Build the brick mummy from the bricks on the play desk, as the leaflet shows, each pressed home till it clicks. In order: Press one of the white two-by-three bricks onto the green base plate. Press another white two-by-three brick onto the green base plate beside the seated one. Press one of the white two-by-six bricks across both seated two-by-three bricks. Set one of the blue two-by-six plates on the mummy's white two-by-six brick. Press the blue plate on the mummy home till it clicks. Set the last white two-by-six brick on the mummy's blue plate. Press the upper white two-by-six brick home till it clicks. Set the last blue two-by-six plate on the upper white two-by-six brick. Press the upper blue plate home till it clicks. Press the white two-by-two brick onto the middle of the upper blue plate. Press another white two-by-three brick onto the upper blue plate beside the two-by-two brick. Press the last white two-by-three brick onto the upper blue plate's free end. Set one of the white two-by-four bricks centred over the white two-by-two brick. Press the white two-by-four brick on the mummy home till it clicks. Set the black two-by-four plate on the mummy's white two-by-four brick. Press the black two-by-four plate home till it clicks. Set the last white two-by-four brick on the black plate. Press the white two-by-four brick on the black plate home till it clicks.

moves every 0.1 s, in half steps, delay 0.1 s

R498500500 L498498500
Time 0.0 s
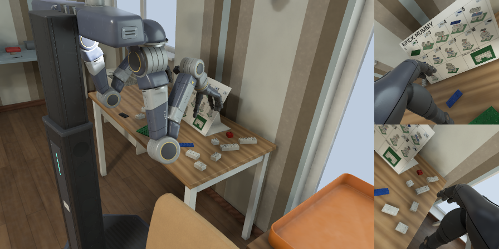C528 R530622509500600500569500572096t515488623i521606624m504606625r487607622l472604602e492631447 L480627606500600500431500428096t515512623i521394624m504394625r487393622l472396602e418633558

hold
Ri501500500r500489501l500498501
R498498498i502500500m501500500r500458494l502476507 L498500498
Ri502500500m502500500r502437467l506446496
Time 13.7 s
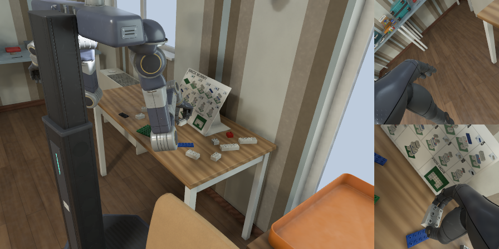C528 R505664568501600499558500581042t515519624i524576625m506576625r490542556l478542551e494634471 L335628578500600500559499419096t515512623i521394624m504394625r487393622l472396602e396634560

R397536554
R389534543
R390534535
R392532532e487480577
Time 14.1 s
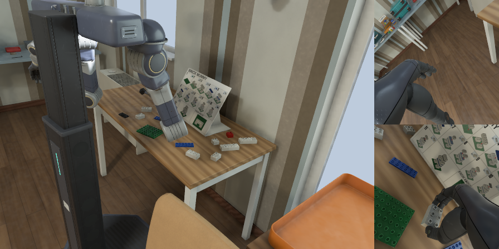C528 R483672581501600500554500584042t515519624i524576625m506576625r490542556l478542551e499630487 L335628578500600500559499419096t515512623i521394624m504394625r487393622l472396602e396634560

R402530528
R416528525
R441528516
R470528506
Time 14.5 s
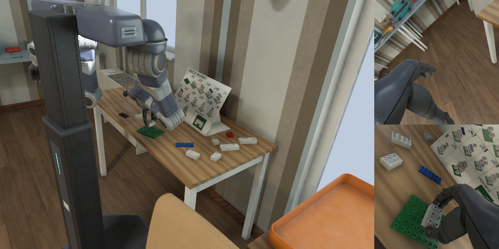C528 R462679588501600500555500584042t515519624i524576625m506576625r490542556l478542551e495626502 L335628578500600500559499419096t515512623i521394624m504394625r487393622l472396602e396634560

R490520499
R498508498
hold
hold
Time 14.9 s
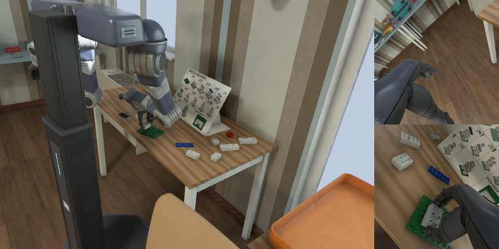C528 R458684589500600500555500584042t515519624i524576625m506576625r490542556l478542551e492626505 L335628578500600500559499419096t515512623i521394624m504394625r487393622l472396602e396634560

R496508500
R492516502502498502500
R494516502
R500510498
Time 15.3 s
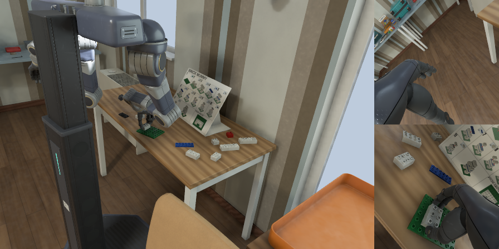C528 R457686590500600500554500584042t515519624i524576625m506576625r490542556l478542551e492626505 L335628578501600500559499419096t515512623i521394624m504394625r487393622l472396602e396634560

R502506498
R502504498
hold
hold
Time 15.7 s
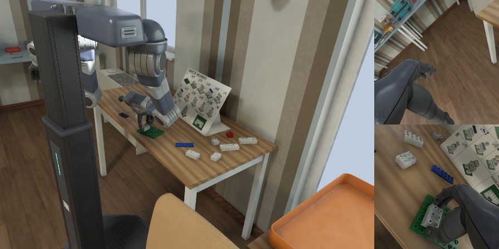C528 R457687590499600501554500584042t515519624i524576625m506576625r490542556l478542551e491626505 L335628578501600500559499419096t515512623i521394624m504394625r487393622l472396602e396634560

R502502496500502500500
Rt502523495r500501500
R504502496
hold
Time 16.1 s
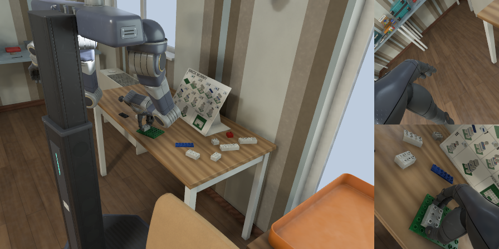C528 R457687590499600501554500584042t516519624i524576625m506576625r490543556l478542551e491626505 L335628578501600500559499419096t515512623i521394624m504394625r487393622l472396602e396634560

hold
R502502498500502500500
hold
hold
R502506496t503532491i498484497m499485496
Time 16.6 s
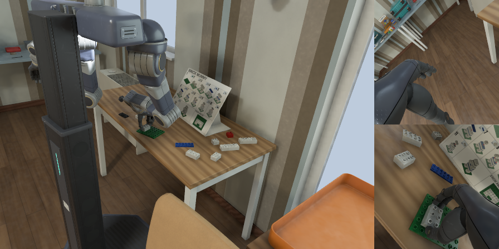C528 R457687590499600501555500583042t516518624i524576625m506575625r490543556l478542551e491626505 L335628578501600500559499419096t515512623i521394624m504394625r487393622l472396602e396634560

R500512494t503534489i498483496m499484495
R500516494
R502520492
R503524490
